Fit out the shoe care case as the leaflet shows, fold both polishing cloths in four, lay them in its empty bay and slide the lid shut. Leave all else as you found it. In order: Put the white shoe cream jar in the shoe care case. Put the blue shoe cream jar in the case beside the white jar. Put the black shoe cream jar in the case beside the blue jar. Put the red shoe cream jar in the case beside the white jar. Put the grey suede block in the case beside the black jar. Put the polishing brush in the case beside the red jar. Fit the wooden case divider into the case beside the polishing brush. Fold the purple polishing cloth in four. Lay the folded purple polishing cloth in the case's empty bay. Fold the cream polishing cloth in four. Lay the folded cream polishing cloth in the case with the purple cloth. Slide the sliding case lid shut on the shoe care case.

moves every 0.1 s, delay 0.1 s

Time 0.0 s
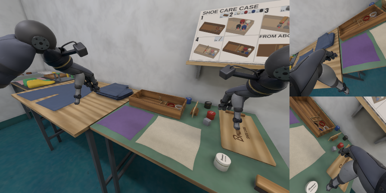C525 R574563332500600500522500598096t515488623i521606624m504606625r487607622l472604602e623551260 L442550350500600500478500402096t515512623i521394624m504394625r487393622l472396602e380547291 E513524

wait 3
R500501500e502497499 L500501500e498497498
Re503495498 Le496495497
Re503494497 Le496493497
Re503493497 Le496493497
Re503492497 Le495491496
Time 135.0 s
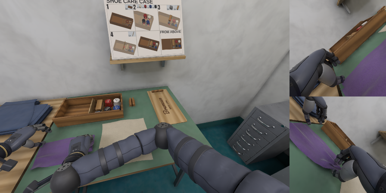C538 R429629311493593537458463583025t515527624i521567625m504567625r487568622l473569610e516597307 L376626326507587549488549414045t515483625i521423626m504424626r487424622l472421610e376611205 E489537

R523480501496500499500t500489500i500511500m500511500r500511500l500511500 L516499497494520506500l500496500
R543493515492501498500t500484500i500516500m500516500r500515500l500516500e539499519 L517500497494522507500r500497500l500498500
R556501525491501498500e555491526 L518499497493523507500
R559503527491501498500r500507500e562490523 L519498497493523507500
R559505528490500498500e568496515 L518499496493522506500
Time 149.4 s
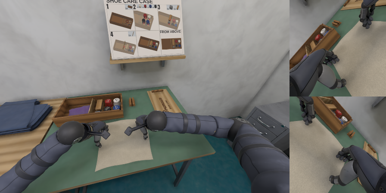C538 R495631335500600501458499591060t515509624i521584625m504584625r487585622l473587609e586594310 L446631327500600500491500400060t515491624i521416625m504415625r488415621l472413609e385612254 E489537

hold
hold
L499499501
Le497497500
hold
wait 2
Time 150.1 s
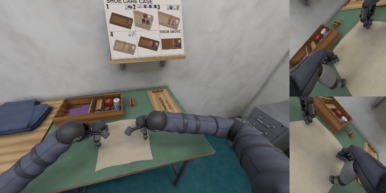C538 R495631335500600501458499591060t515509624i521584625m504584625r487585622l473587609e586594310 L445631327500600500491500400060t515491624i521416625m504415625r488415621l472413609e385612254 E489537

R500501500 L503502500
R501504501499500500500 L508505500501499500500
R502508501 L510508500
R502510501 L507509500500499500500
R501510500 L502508500
R500508500
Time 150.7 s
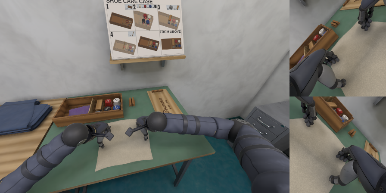C538 R495633336500600500458500591060t515509624i521584625m504584625r487585622l473587610e586595310 L448633327500600501492501400060t515491624i521416625m504415625r488415621l472413609e387614254 E489537

Lt501500500
R500507500m500500501
Rt501506501i500495500m500495501r500495500l500496500 Lt501495500i500505500m500505500r500505500l500505500
L499505500
R501506500t501506500i500495500r500495500 Li500505500m500505500r500505500l500504500
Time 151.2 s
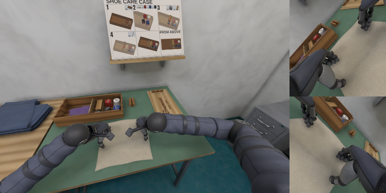C538 R495634336500600501458499591060t514509624i521584625m504584625r487584622l473586610e586595310 L448634327500600501492501400059t514490624i521417625m504416625r488416621l472415609e387614255 E489537

Rt501504500i500495500m500495500r500495500l500497500 Lt501495500i500505500m500505500r500505500l500504500
Rt501504500i500495500m500495500r500495500l500497500 Lt501495500i500505500m500505500r500505500l500505500
Rt501505500i500495500m500495500r500494500l500497500 Li500505500m500505500r500505500
R501507501500500500500i500495500m500495500r500494500l500497500 Lt501495500i500505500m500505500r500505500l500504500
Ri500495500m500495500r500494500l500497500 Lt501494500i500504500m500505500r500505500l500505500
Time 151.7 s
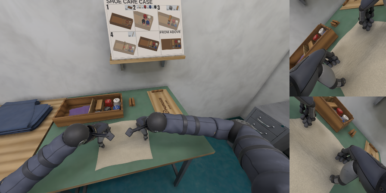C538 R495633336500600500458500591050t514511624i521576625m504577625r487575622l473580610e586595310 L448634327500600501492501400049t514488624i521425625m504424625r488425621l472423609e387614255 E489537

R501506501t501506500i500495500m500495500r500494500l500497500 Li500504500m500505500r500505500l500505500
Ri500495500m500495500r500494500l500497500 Lt501495500i500505500m500504500r500505500l500505500
Rt501506500i500495500m500495500r500494500l500496500 Lt501494500m500505500r500505500l500505500
R501507501t501506500i500494500m500495500r500494500 L499506501i500505500m500504500r500505500l500505500
Rt501506500i500494500m500495500r500494500l500496500 Lt501495500i500505500m500504500r500505500l500505500
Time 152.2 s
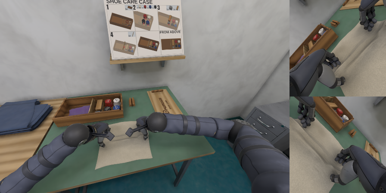C538 R495633336499600500457499590041t514514624i521569626m504569625r487566622l473575610e586595310 L448634327500600501492501400038t514484624i521431625m504430625r488433621l472430609e387614255 E489537

Rt501507500i500494500m500495500r500494500l500496500 L499505501t501495500i500505500m500505500r500505500l500505500
Rt501507500i499494500m500495500r500494500l500496500 Lt501495500i500506500r500505500l500506500
R501507501t501507500i499493500m500495500r500494500l500495500 Lt500495500i500506499m500505500r500505500l500506500
Rt501507500i499493499m500495500r500494499l500495500 L499506500t500495500i500506499m500505500r500505500l500506500
Rt501506500i500492499m500495500r500494499l500494500 Lt500495500i499506499m500505500r500505500l501506500
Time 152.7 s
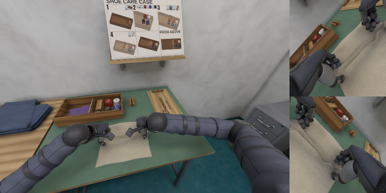C538 R494633336499600501457499590027t514520624i521563626m504562625r487556622l472569610e586595310 L449634328501600502492502400027t515479624i522437626m504437625r488441622l472439609e387614255 E489537

Rt500506500i500493499m500495500r500494500l500494500 Lt500495500m500505500r500505500l501506500
Rt500506500i500495500m500495500r500495500l500494500 Lt500495500i500503500m500505500r500505500l500506500
Rt500507500i500495500m500495500r500496500l500494500 Lt501494500i500503500m500505500r500505500l500506500
Rt500502500i500495500m500495500l500494500 Lt501494500i500503500m500505500r500505500l500505500
Ri500494499m500495500l501494500 Lt501493500i500503500m500505500r500505500
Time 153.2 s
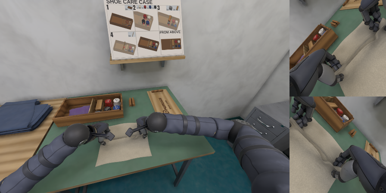C538 R495633336499600500457500590014t515525625i521553626m504554625r487548622l472559610e586595310 L448634328500600501492501400015t514474624i521444625m504444625r488448622l472448610e387614255 E489537

Rm500495500l501494499 L499507501t500495500i500504501m500505500
R501506502t500506499i500498499m500500499l501493499 Lt500498500m500500499
Rt501514498i499496499m500499499 Li500506499
R501507502t502520495i499494497m500498498 L498507500t500492499i500504499m500503499
Rt502520495i499493497m500496498 Lt501486497i499506497m500504499
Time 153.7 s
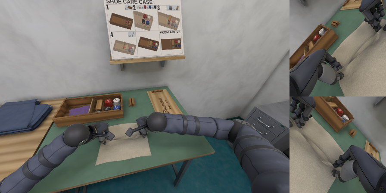C538 R495634336500600500457500591004t515529624i521546624m504550625r487547622l473549609e586595310 L449633328500600501492501400009t515471625i521448626m504446625r488453622l472451610e387614255 E489537

L498506501t502481494i499508496m500506498
L499506501t502481494i499509496m500506498
Ri499491496m500495499 L499506501
R501507501
Rt502517495i500490496 L499507500i499510496
hold
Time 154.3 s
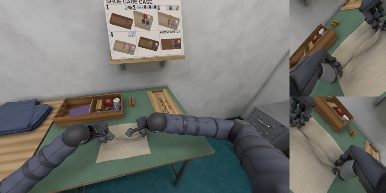C538 R495634336499600500457499590000t515533624i519547625m503548625r487547622l473548609e586595310 L449634328500600502492502400000t516465624i521449625m504449625r488453622l472451610e387614255 E489537

hold
Rt501518494m501495498 Lt501484495
hold
Ri497491496
Li499511496
R499501506 L497500505
R498488517 L495487516
R495473528 L494473528t501483494m501506497
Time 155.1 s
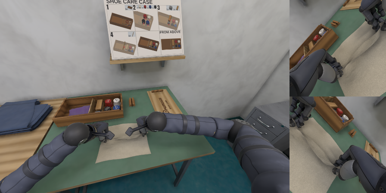C538 R495633337500600500457500591000t515533624i520547625m504547625r487547622l473548609e586595310 L448633329500600501492501400000t516464624i521450626m504449625r488453622l472451610e387614255 E489537

R494463535 L494464535
R493460538 L493461538
R492461540 L492461540
R492462540e484476513 L492462540
R493462540 L492462540
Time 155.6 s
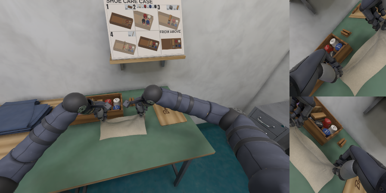C538 R491614356500600500458500591000t515533624i520547625m504547625r487547622l473548609e580586316 L445614348500600500492500400000t516464624i521449626m505449626r488453622l472451610e392604270 E489537

R495470530502500501500 L495471530502500500500
R498491510504500501500 L499491510505500501500
R502511491507500501500 L501511491508500502500
R505523478509500502500 L503523478509500502500
R505529472510500502500 L505529472510500502500
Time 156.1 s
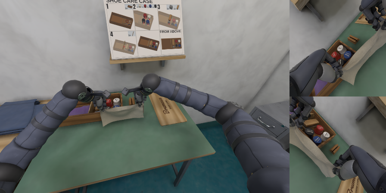C538 R490608363499600507457493590000t515533624i520547625m504547625r487547622l473548609e576580319 L443608355499600508492508401000t516464624i521449626m505449626r488453622l472451610e394599276 E489537

R506531470510500502500 L506531470510500502500
R506531470510500502500 L505530470510500502500
R506529471511500502500 L505529470510500502500
R505527472510500501500e512518486 L505526471510500501500e490516464
R505522474508500501500e509515488 L505522474508500501500e492512469
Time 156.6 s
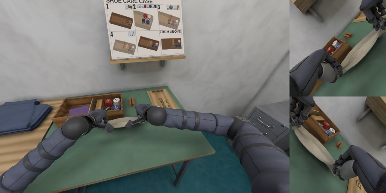C538 R493623349495596526458474587000t515533624i520547625m504547625r487547622l473548609e586592311 L446623340495596527491526404000t516464624i521449626m505449626r488453622l472451610e388612258 E489537

R504518477507500501500e507515489 L504518477507500501500
R504516478506500501500e506515489 L505517478506500501500
R503513482505500501500e504512491 L504512482505500501500
R502506490 L502506490
hold
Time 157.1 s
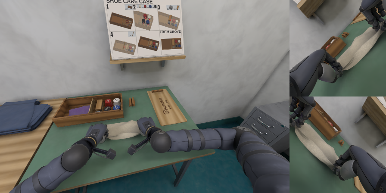C538 R494631338493593537459463583000t515533624i520547625m504547625r487547622l473548609e589600305 L448631329494592538491537408000t516464624i521449626m505449626r488453622l472451610e385618244 E489537

hold
hold
hold
R499486509496500499500 L498486508496500500500
R497472518492500498500 L496472518491500499500
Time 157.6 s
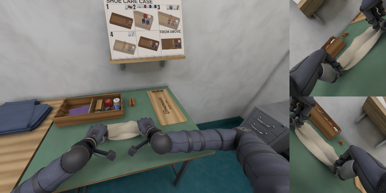C538 R495631338493593536459464584000t515533624i520547625m504547625r487547622l473548609e589600305 L448631329494593537491536407000t516464624i521449626m505449626r488453622l472451610e385618243 E489537

R495460526488500498500 L495460526488500498500
R495455528486500497500e488467521 L495455529486500498500
R494455531487500497500e485464521 L495455531486500498500
R493460532488499498500e483470517 L494461532488500498500
R494467534489500499500 L494468534490500498500
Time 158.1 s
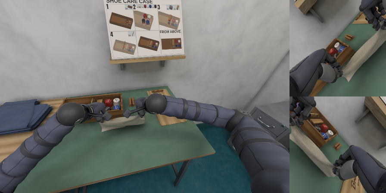C538 R492610352498599515458485589000t515533624i520547625m504547625r487547622l473548609e584586314 L445610343497599515492515401000t516464624i521449626m505449626r488453622l472451610e389607265 E489537

R494472535491500499500 L493472536492500498500
R494477534493500498500 L494476534493500498500
R494480530494500499500 L495480530494500499500
R496488517 L497488518
R499496506
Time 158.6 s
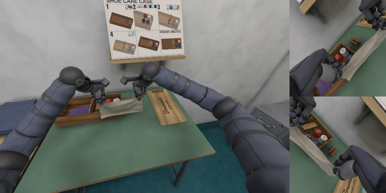C538 R489597368500600500457500590000t515534624i520548625m504547625r487547622l473548609e573576320 L443597360500600501492501400000t516464624i521449626m505449626r488453622l472451610e397593282 E489537

hold
hold
hold
hold
hold
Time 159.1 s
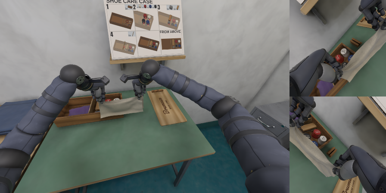C538 R489597369499600501457499590000t515534624i520548625m504547625r487547622l473548609e572575321 L442597360500600501492501400000t516464624i521449626m505449626r488453622l472451610e398592283 E489537

L500500500
R500500500
hold
hold
hold
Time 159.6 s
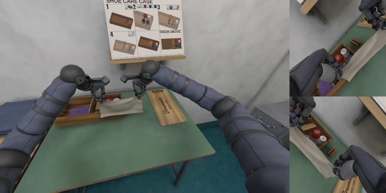C538 R489597369499600501457499590000t515534624i520548625m504547625r487547622l473548609e572575321 L442597360500600501492501400000t516464624i521449626m505449626r488453622l472451610e398592283 E489537

hold
hold
hold
hold
hold
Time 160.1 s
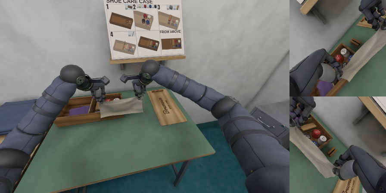C538 R489597369499600501457499590000t515534624i520548625m504547625r487547622l473548609e572575321 L442597360500600501492501400000t516464624i521449626m505449626r488453622l472451610e398592283 E489537

hold
R501512496 L500512497
R502524492501500500500 L501524492501500500500
R503527485503500500500 L502527485502500500500
R504521479504499500500 L503521480504500500500
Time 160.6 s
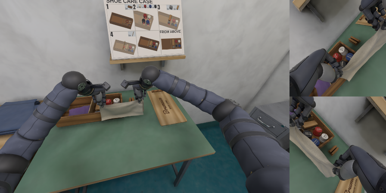C538 R489603367499600502457498590000t515534624i520548625m504547625r487547622l473548609e573578320 L443603358499600502492502400000t516464624i521449626m505449626r488453622l472451610e397595280 E489537

R506515474505500501500e516508493 L505515474505500501500
R506512472505500501500 L505512471505500501500e487513479
R506514471506500501500 L505514470506500501500
R505517471507500501500 L505518471507500501500
R505520471508500501500 L506520471507500501500
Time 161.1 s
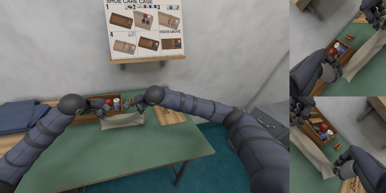C538 R492612353498599512457488590000t515533624i520548625m504547625r487547622l473548609e582584316 L445612344498599512492512401000t516464624i521449626m505449626r488453622l472451610e391604269 E489537

R505521472508500501500 L505521472507500502500
R505522474507500501500 L505521474507500502500
R505522477506500501500 L504521477507500501500
R505522479506500501500 L504521479506500501500
R504522480506500501500 L504522480506500502500
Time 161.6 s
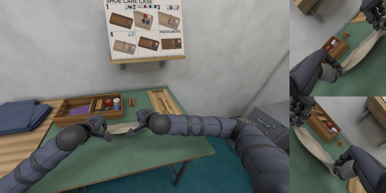C538 R494623340496597526458475587000t515533624i520547625m504547625r487547622l473548609e587593310 L447623331496597526492525404000t516464624i521449626m505449626r488453622l472451610e386613254 E489537

R504521481506500501500 L503521482506500502500
R503519483506500501500 L503520483506500501500
R502512490 L502512489
hold
R500501500
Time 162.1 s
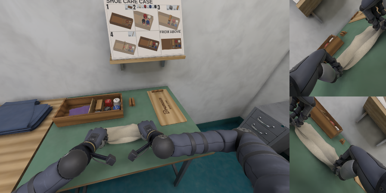C538 R496631332494594534458466584000t515533624i520547625m504547625r487547622l473548609e590601305 L449631324494594534491534406000t516464624i521449626m505449626r488453622l472451610e385618242 E489537

L500501501
hold
hold
Rt502515495i500494497m501498498r500502500l499503501 Lt501487496i499508497m500504498r500497500l500497500
Rt501506498i501504500m500507500r500507500l498508501 Lt500496498i500496500m499496499r499490501l498489501
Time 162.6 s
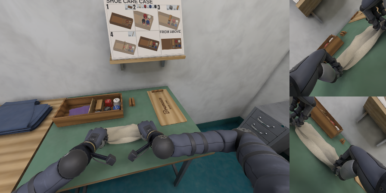C538 R496631332494594534458467585000t515533624i520548625m504547625r487547622l473549609e590601304 L449631324494594534491533406000t516464624i521449626m505449626r488453622l472451609e385618242 E489537

Rt500498500i501513501m500511500r500512500l499513501 Lt500505500i500489500m499489500r500486500l500485500
Rt500495501i501515502m500514501r500516501l500514500 Lt499507501i501487500m500489500r501490500
Rt500493501i500514500m500512500r500511500 Lt499509501i500489499m500491500r501492499
Rt500496501i500506500m500507500r500506500l501506499 Lt500504501i500495500r500494500l501495500
Rm500502500 Li500499500l500497500
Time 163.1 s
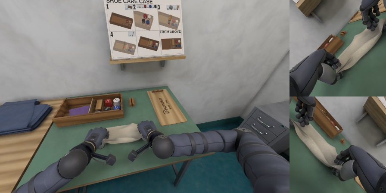C538 R496631332494594534458467585019t515530624i521564626m504564625r487564622l472565610e590601304 L449632324494594534491533406020t515470624i521436625m504436625r488438621l472436610e385618242 E489537

Rt500499500m500501500r500501500l500502500 Lt500501500i500499500m500499500r500497500l500497500
R501495497t500496500i500503500m500504500r500504500l500505500 L500494496t500504500i500497500m500496500r500496500l500495500
R502488492l500504500e500494504 L501487492r500496500
R502481490 L502480490
R502477491t500499500m500501500 L502476491500501500500t500501500i500499500e497492510
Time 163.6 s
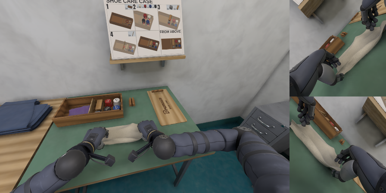C538 R496628330494594534458467584027t515526625i521568626m504568625r487568622l472571609e590600305 L449628322494594534491533406027t515474625i521433625m504432625r488432622l473429610e384618242 E489537

R508479503498501500500t500492500i500509500m500508500r500509500l500508500 L505479496499506501500t500509500i500491500m500491500r500491500l500492500
R518483518496503500500t500484500i500516500m500515500r501512500l500516500 L508487502497511501500t500516500i500483500m500485500r500488500l500486500
R528489532493505500500m500514500r500512500 L511495508495518502500m500486500r500488500
R534494540491506500500r500509500 L514500512494523503500r500491500
R536496545491506500500e527476490 L515502514493525504500i500498500l500497499
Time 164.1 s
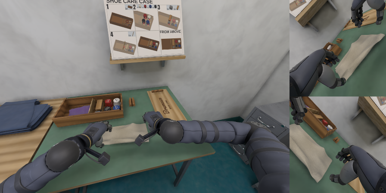C538 R505620338496596527463473589057t515511625i521583626m504583625r488581622l472586609e596593305 L453621322498595530472528408057t515489625i521417626m504417625r488419622l472416610e382612248 E489537

R537497545491506499500 L515503514493526503500
R537497545490507499500 L515503514494527503500l500498500
R537497545490507500500 L516503514494527503500
R537497545491506500500 L516503514493526503500
R536498544491506499500 L517503514493526503500
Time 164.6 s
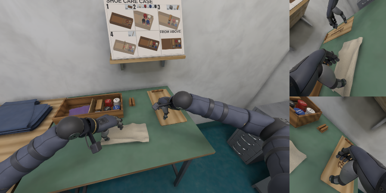C538 R525618361499600510473490596060t515509625i521584626m504584625r487584622l472587609e606583301 L462622329503598518430515430060t515491624i521416626m504416625r488415622l472413609e381604258 E489537

R528505534493505499500 L516502514493526503500
R517515520497503500500 L516503513493526503500
R507516508499502500500 L516502512494525503500
L516502511495524502500
R500500500 L511508509496518502500
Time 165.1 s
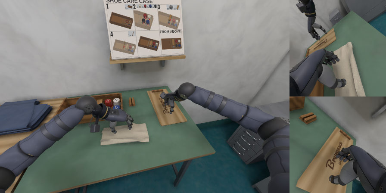C538 R535622373499600501480499598060t515509625i521584626m504584625r487585622l472587609e606582301 L470624335502600504405503468060t515491624i521416626m504416625r488415622l472413609e391599273 E489537

L506518505497511502500
L502516502
L500507500500501500500
L500501500
hold
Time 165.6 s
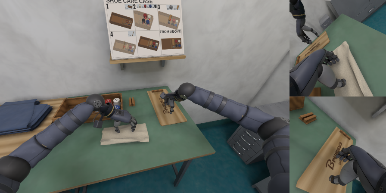C538 R535622373500600501480499598060t515509625i521584626m504584625r487585622l472587609e606582301 L473629337501600500402501482060t515491624i521416626m504416625r488415622l472413609e398599279 E489537

hold
hold
hold
R499499499 L500499499
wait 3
L501502500500501500500
L502508499500504500500
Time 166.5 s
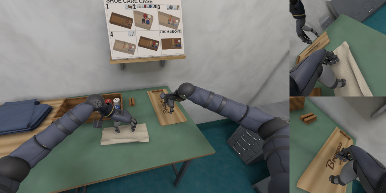C538 R535622373500600501480499598060t515509625i521584626m504584625r487585622l472587609e606582301 L473629337501600500402501482060t515491624i521416626m504416625r488415622l472413609e397599279 E489537

L503510499500506500500
hold
hold
L499500499
L499502500t500495500i500504500m500505500r500505500l500504500
